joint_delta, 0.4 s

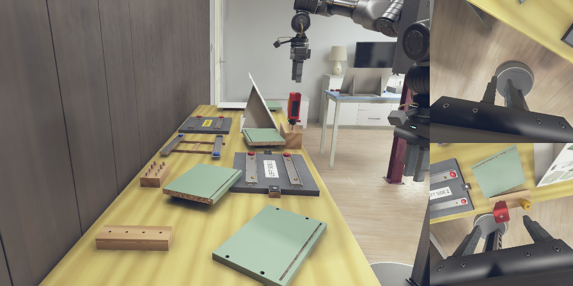R joints 131 67 -126 136 -81 12 -7, 358 -414 284, 0 0 -100, -31 -95 0, 90. L joints 96 30 -120 129 -65 -13 0, 386 216 132, 0 0 -100, -9 -100 0, 20. Torso joints 795. Base. Camera 952 724 396, -21 -93 -30, -98 22 0

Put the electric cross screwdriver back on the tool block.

R513496497500498512502500 L500501500501500500500500 B500500500
